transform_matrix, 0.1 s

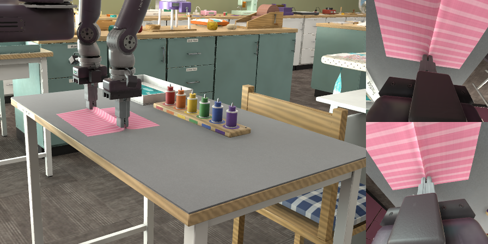R 262 -176 20, 0 0 -100, 100 -5 0, 2. L 273 38 22, 1 0 -100, -100 5 -1, 2. Base. Camera -353 -1255 378, 58 76 -28, 80 -60 3
right matrix: 0.052 0.999 -0.002 0.262 0.999 -0.052 0.002 -0.176 0.002 -0.002 -1.000 0.020; gripper: 0.002
left matrix: -0.045 -0.999 0.005 0.273 -0.999 0.045 -0.003 0.038 0.003 -0.005 -1.000 0.022; gripper: 0.002
base: 0.000 0.000 0.000

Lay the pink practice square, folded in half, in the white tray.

right matrix: 0.052 0.999 -0.002 0.262 0.999 -0.052 0.001 -0.176 0.001 -0.002 -1.000 0.046
left matrix: -0.045 -0.999 0.003 0.272 -0.999 0.045 -0.001 0.039 0.001 -0.003 -1.000 0.048; gripper: 0.000
